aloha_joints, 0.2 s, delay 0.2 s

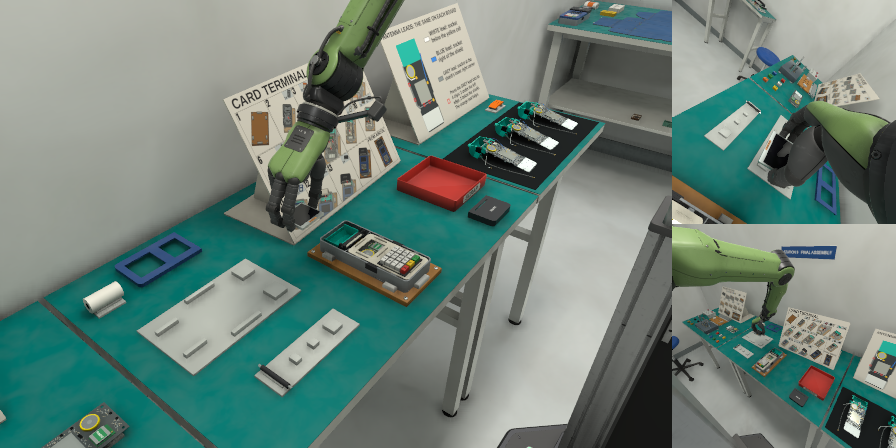R joints -52 79 79 12 72, 300 -568 978, 3 -5 -100, 99 10 2, 51, tips 16 13 124, 23 79 125, 6 79 125, -10 43 56. Torso joints 917. Base. Camera 804 -77 1443, -63 -52 -57, -64 77 0
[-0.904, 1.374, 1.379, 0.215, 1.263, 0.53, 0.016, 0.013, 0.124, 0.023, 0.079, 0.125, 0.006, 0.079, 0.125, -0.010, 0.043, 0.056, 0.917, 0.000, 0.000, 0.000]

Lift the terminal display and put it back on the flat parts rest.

[-0.890, 1.173, 1.513, 0.019, 1.046, 0.38, 0.016, 0.028, 0.122, 0.023, 0.071, 0.124, 0.007, 0.072, 0.124, -0.010, 0.043, 0.056, 0.915, 0.000, 0.000, 0.000]
